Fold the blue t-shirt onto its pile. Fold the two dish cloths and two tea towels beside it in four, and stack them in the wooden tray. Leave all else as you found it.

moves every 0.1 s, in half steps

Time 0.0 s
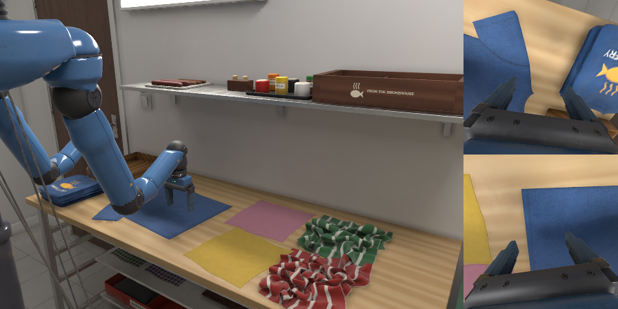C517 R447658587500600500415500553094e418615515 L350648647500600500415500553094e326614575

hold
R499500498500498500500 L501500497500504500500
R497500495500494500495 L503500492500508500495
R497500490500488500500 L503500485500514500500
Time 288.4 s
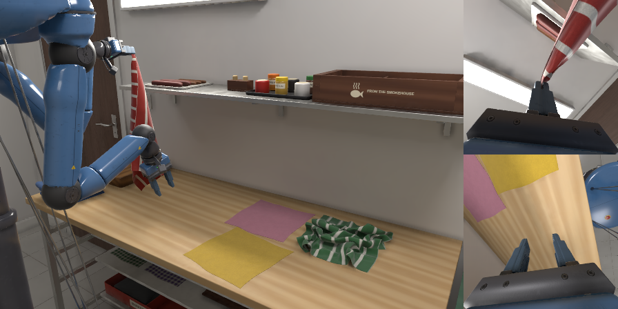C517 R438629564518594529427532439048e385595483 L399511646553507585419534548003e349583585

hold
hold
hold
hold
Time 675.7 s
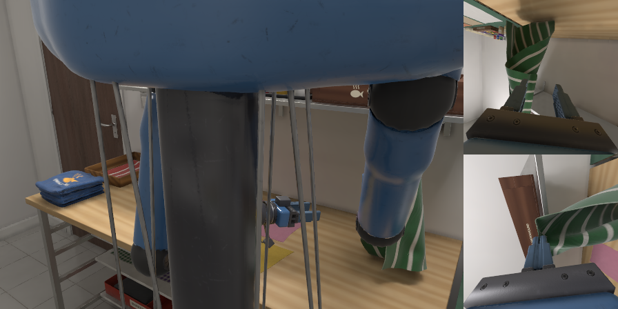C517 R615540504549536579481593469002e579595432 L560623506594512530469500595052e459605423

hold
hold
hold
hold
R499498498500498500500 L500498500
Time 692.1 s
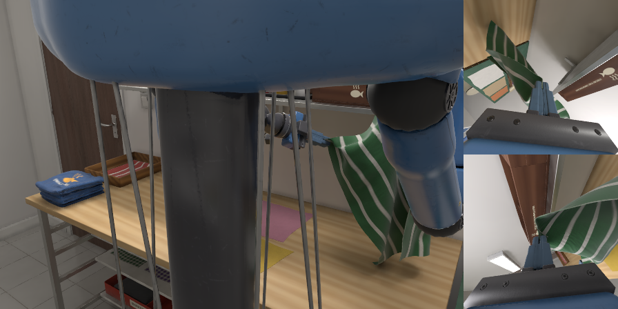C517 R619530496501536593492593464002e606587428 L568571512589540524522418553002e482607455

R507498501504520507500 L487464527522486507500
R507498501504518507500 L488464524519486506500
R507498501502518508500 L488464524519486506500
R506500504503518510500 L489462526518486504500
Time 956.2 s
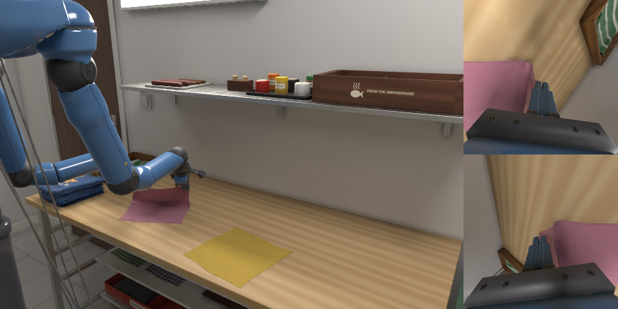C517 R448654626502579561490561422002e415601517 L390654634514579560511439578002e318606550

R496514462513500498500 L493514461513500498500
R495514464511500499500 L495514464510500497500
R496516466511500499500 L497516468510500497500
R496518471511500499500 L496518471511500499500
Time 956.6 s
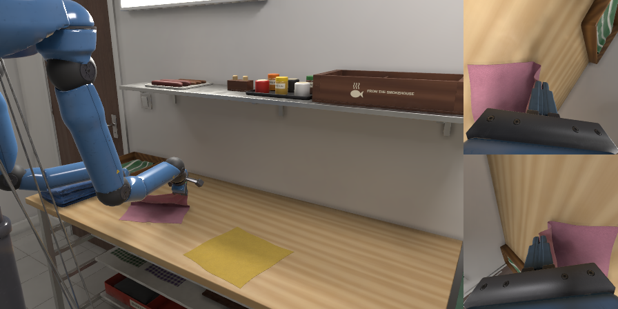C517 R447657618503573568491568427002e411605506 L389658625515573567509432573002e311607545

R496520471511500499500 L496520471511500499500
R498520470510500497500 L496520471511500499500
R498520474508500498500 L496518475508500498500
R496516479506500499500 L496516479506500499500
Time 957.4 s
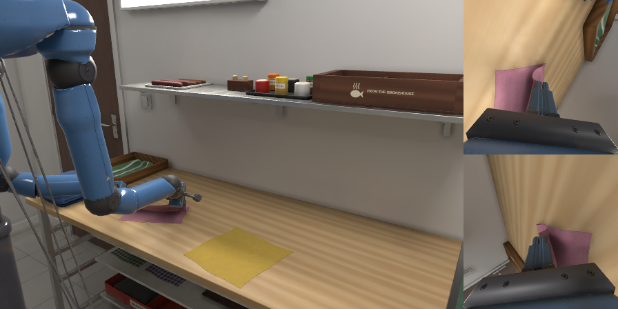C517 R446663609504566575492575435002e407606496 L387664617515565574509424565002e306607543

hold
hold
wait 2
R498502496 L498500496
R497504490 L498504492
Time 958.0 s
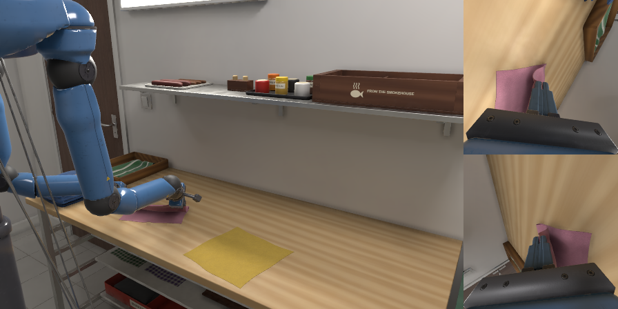C517 R446664609504566575492575435002e406606496 L387664616515566574509425565002e306607543

R497506486 L496506488502500499500
R496508484502500499500 L495508487
R493512481 L494512483502502499500
R493514479503502501500 L493514481
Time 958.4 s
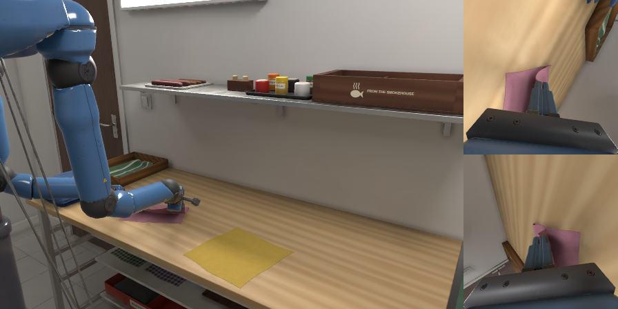C517 R444666605504565576492576435002e405607493 L386667613516565575509424564002e305607543

R494514480503502501500 L495514482502502499500
R494516480 L496514484
R496516484502500499500 L494516485503500501500
R494516485502502499500 L495516487
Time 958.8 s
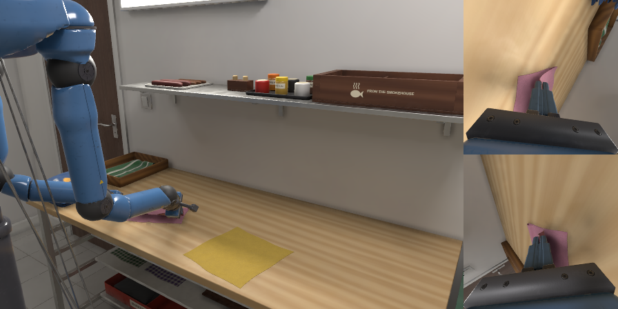C517 R443669601505564577492577437002e403607490 L385670609517564575509423563002e303607543

R496514488 L497514490
R497510490 L496512493500502500500
R499508494 L497508495
R498506496 L498506496
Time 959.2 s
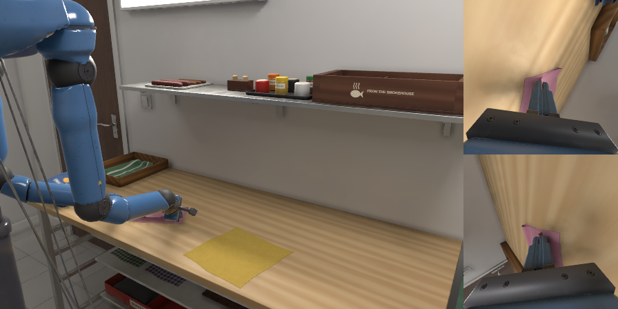C517 R443672599506564577491577437002e402607489 L384673608517564575510423563002e303607543

hold
R499500498
hold
R500500500
R500500500500500500510 L500498500500500500510
hold
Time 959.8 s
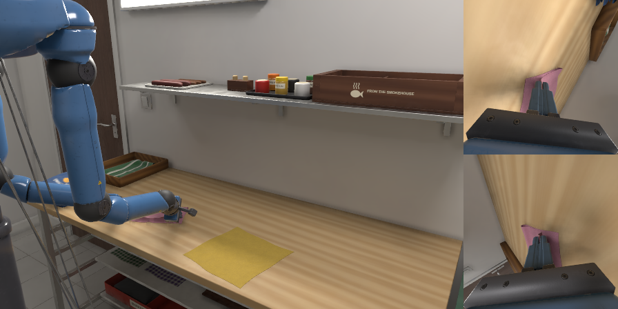C517 R443672599506564577491577437002e402607489 L384673608517564575510423563005e303607543

hold
L499500498
hold
R499498498
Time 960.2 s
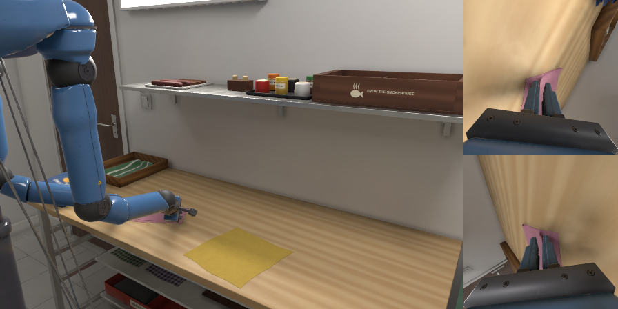C517 R443672599506564577491577437012e402607489 L384673607517564575510423563012e303607543

R500496496 L498496496
R501494493 L498494492
R499490489 L499490489
R498486483 L496486484
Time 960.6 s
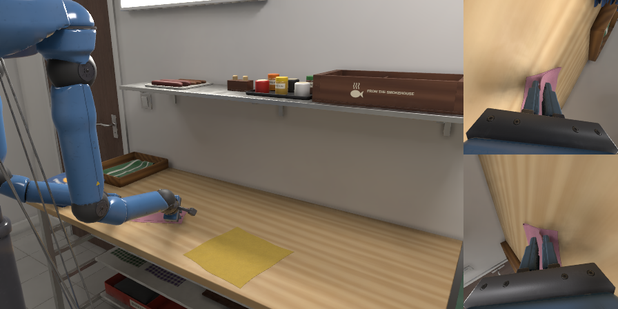C517 R443670597506564577491577437012e401607487 L384671606517564575510423563012e302606542

R498482479500500500504 L495482478500500500504
R496476475 L494476476
R498474474 L494474476
R499484485 L497484486
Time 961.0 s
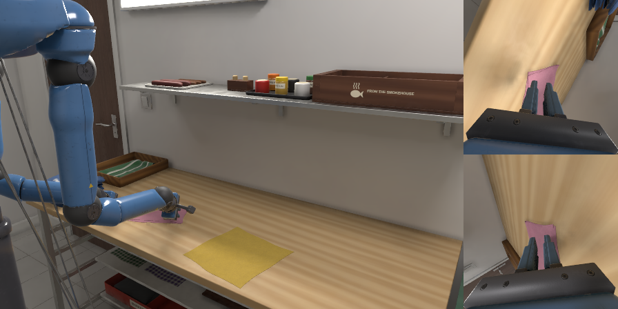C517 R442665592506564577491577437016e398607482 L383666600517564575510423563016e298606542

L498494496
hold
R501500502
hold
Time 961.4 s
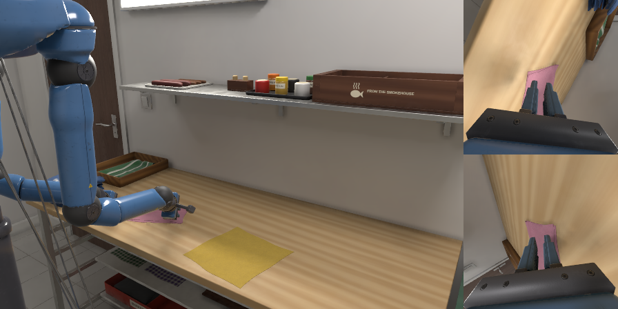C517 R442665592506564577491577437016e398607481 L383666600517564575510423563016e297606542

hold
hold
R499496498499504503500 L501496502498504501500
R498492496497510504503 L504492503496510502503
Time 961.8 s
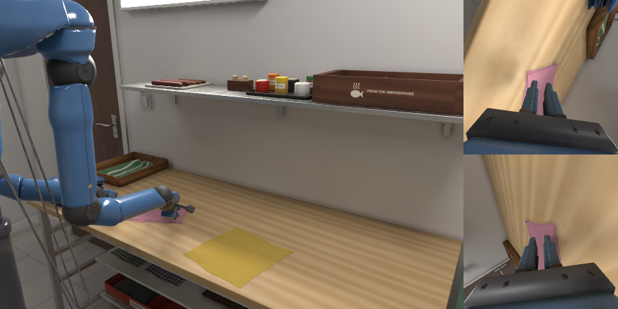C517 R442665591507564576489577437016e398607481 L383666601519564574512424563016e297606542

R497490495495514507500 L503486505494514505500
R496488493491518509505 L505482509491520509505
R494484492490522512500 L508478512488524511500
R491482491488526515503 L509474513486528512503
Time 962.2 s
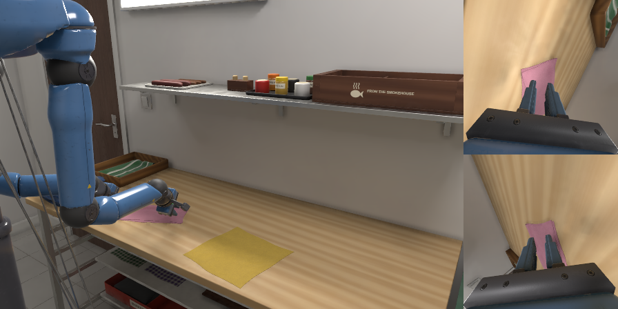C517 R441662590512569572476572435021e397606479 L384662602524570567525429566021e295605540

R490482494488528515500 L511474512484530513500
R490484494488530515503 L512478514484532513503
R488484495488530515500 L514480515484532513500
R488484495488528515500 L514482515484530513500
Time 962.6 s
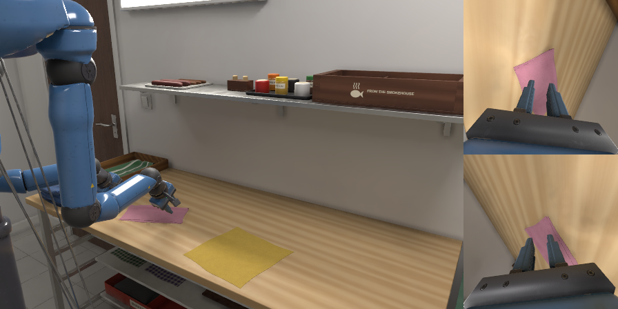C517 R438658588519578560451560437027e398606479 L387657606531582549549442565027e298606538

R488486495488530515500 L514484515484530513500
R487490497488530515505 L513488516486532512505
R486492498488528515500 L515492517486532512500
R484490499488528515500 L515496517485530514500
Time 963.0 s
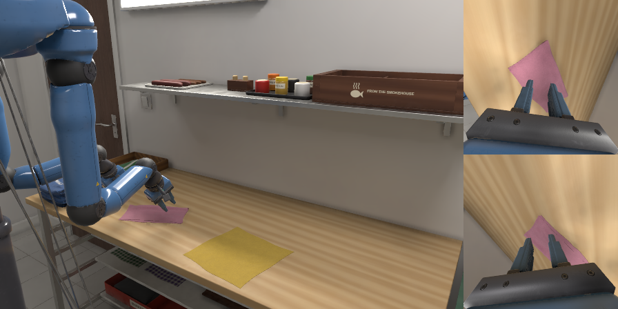C517 R435656588521585547431548445032e400607482 L390654609533589531569455557032e306607542

R482490500488528515500 L517496516485530514500
R482492500487528514504 L520496517484530513505
R480492501485528514500 L524496517484530513500
R477492503488528515503 L526496516484532513500
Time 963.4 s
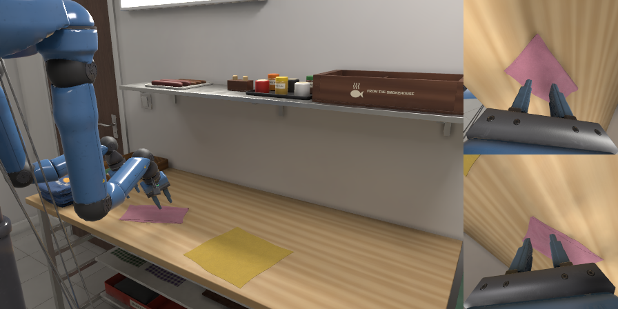C517 R431654588520592534416534458039e402607489 L395654613529595512585469543037e318606551

R475494504488530515500 L526496516484530513500
R473494505488530515500 L529496517484530513504
R472492507488528515500 L531494516486530512500
R472494507488528515504 L532494518486530512500
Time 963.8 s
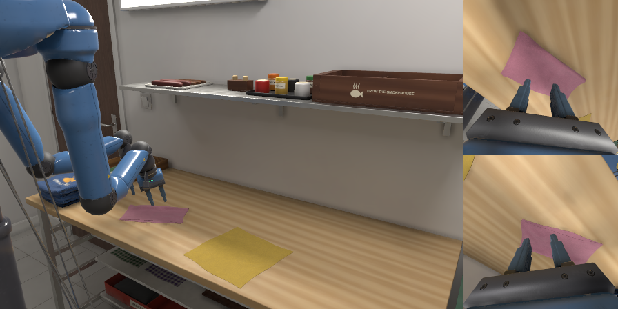C517 R426652589517596522406522474039e403606498 L401653616521598497594480527041e330603564

R471494508488528515500 L534496518484530513500
R469494509488528515500 L537496519484530513505
R467496510488528515500 L539498518486530512500
R468496512488528515504 L539498518486530512500
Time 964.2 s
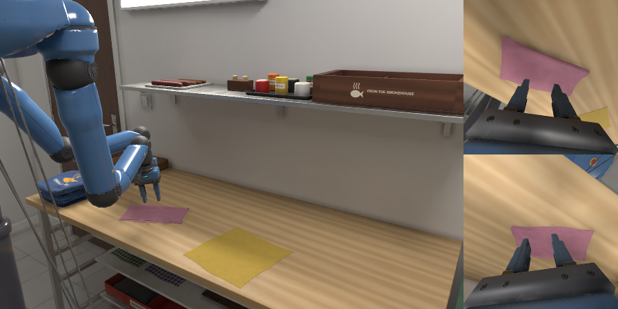C517 R418651591508599509400508497047e404605507 L410652621507598479600493503046e345594577

R471496510489524514500 L533496517488526511500
R475498508490520512500 L528496515489520510500
R481500507493514508500 L522498509492516506500
R485498506496510506500 L514498506495512503503
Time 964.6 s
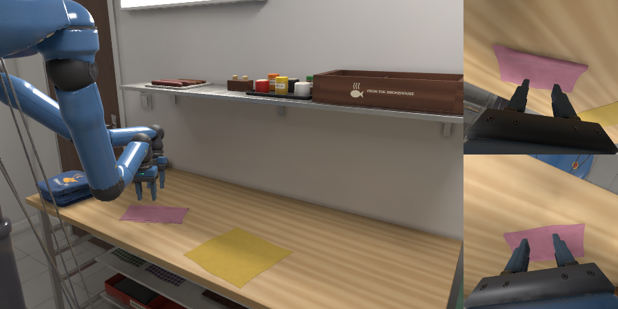C517 R413651594501600502401500511047e405603513 L416652624497596471599499488046e358580588

L505500502
hold
L499500498
R500500500
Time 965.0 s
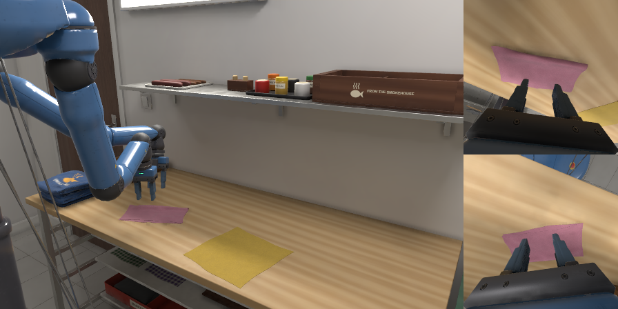C517 R413651593500600501401500512047e405603514 L417652624497596471599499487049e360578589

hold
hold
hold
hold
R499504498 L500504500
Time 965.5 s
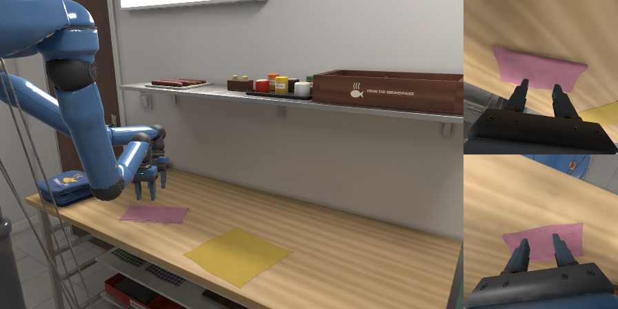C517 R413651594500600501401500512047e405603514 L417652624497596471599499487049e360578589

R499516498e500516500 L500516500e504512503
R500532500e501532502 L500532500e503530501
R500546500e501540502 L500546500e503538501
R501546502e500540500 L500546500e504536503
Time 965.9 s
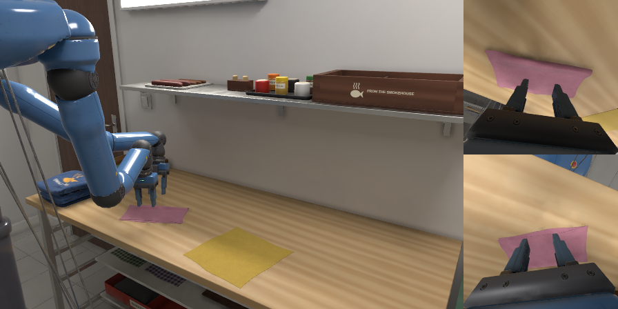C517 R413658594500600501401500512047e405609514 L417659624497596471599499487049e361583590

R500540500e500538500 L500540500e503536501
R500536500e501538502 L500536500500500500500e503536501
R499534498e501540502 L499534498e500540500
R499526498e499540503 L499524498e496544497
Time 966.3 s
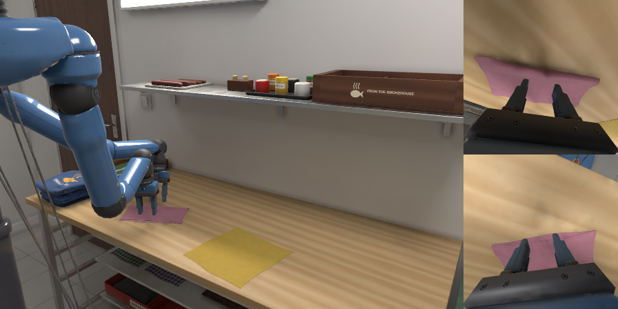C517 R413668594500600501401500512047e405617514 L417668624497596471599499487049e361591590

Re499522503 L500510500e498528496
hold
hold
hold
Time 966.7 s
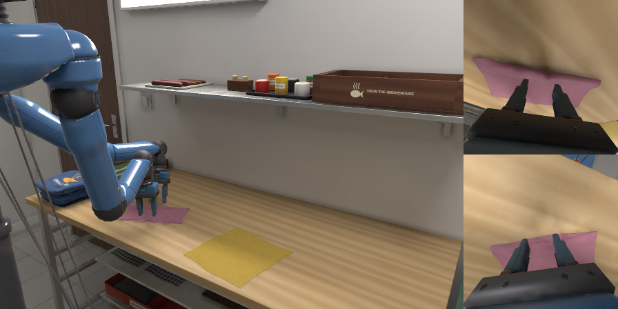C517 R413668594500600501401500512047e405620514 L417669624497596471599499487049e360595589

hold
R501504502 L500502500
R502510504 L499506503
R500514504 L500508504
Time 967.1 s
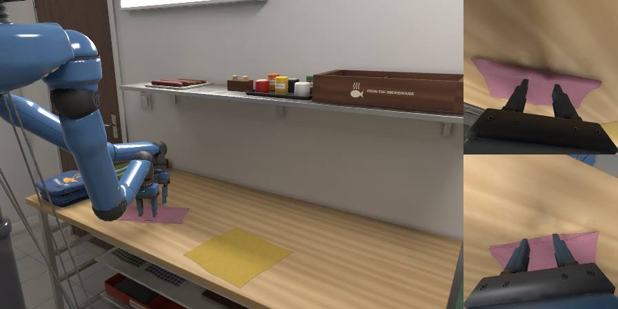C517 R413669594500600501401500512047e405620514 L417670624497596471599499487049e361594590

R500516504499500498503 L501510506501500502500
R500520504 L501512506
R500522504 L502514504
R500520504 L501516502
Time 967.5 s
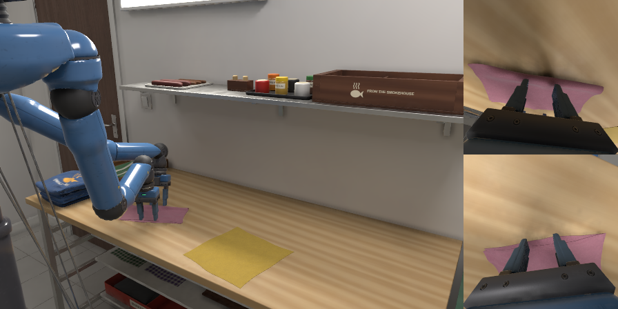C517 R413674595501600501401500512050e405620515 L417673626496596471599500487049e363591592

R501518502 L500514500500500500500
R500514500 L499514498
R499510498 L500512500
R499506498 L500508500
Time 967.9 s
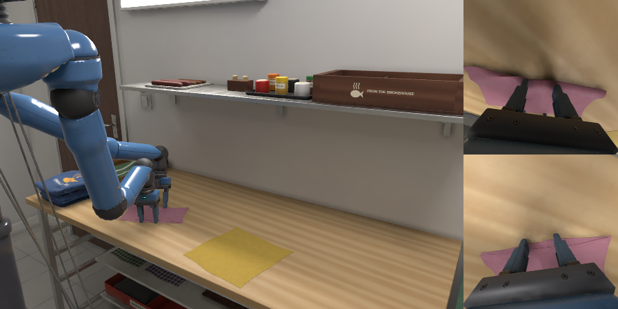C517 R413677595501600501401500512050e405620515 L417676626496596471599500487049e365587594

R500504500 L500504500
R500502500 L500502500
hold
hold
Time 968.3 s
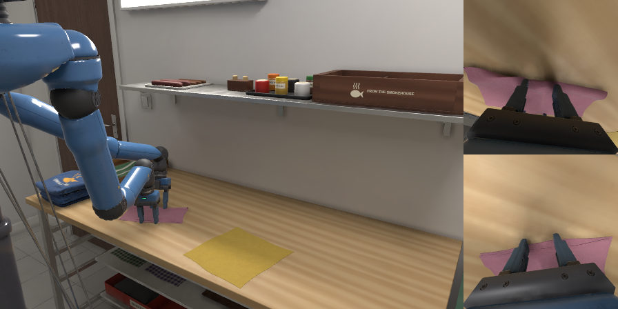C517 R413678595501600501401500512050e405620515 L417676626496596471599500487049e365586594

L501496497
L500492496
R500502500 L499496494
L498502492
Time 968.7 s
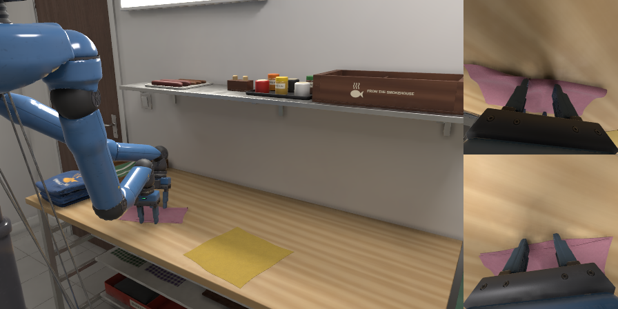C517 R413678595501600501401501512050e405620515 L417676625496596471599500486049e364589592

R500504500 L499504494
R500506500 L498506496
R500506500 L499508498
R500508500 L500510500
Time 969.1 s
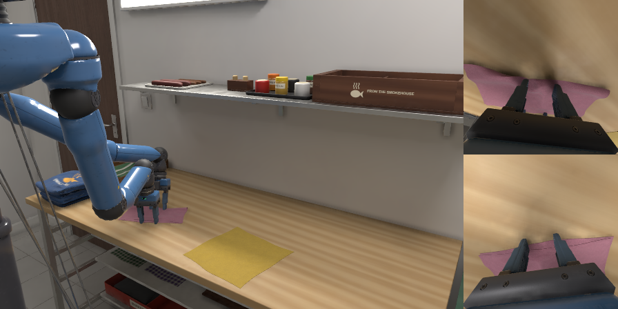C517 R413678595501600501401501512050e405620515 L417677624496596471599500487049e364590592

hold
R500508500498500501495 L500506500500500500497
hold
hold
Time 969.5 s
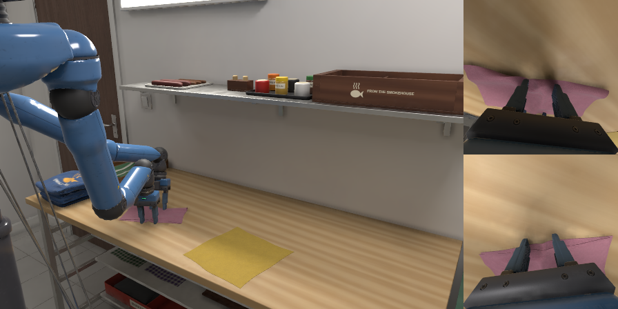C517 R413678595501600501401501512046e405620515 L417677624496596471599500487046e364589592

hold
R500508500499500503495 L500506500498500501494
hold
L498506501
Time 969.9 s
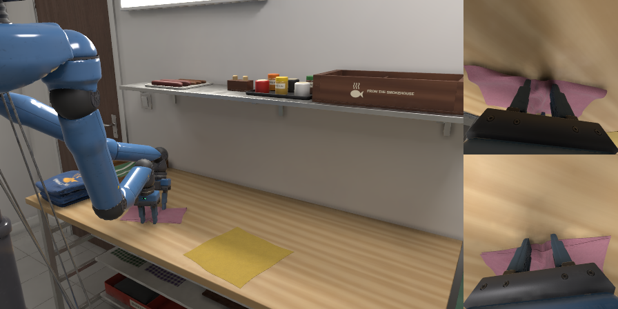C517 R413678595501600501401500512041e405620515 L417677624496596471599500486040e365588593

hold
R499508498498500501495 L498506501500500500495
hold
hold
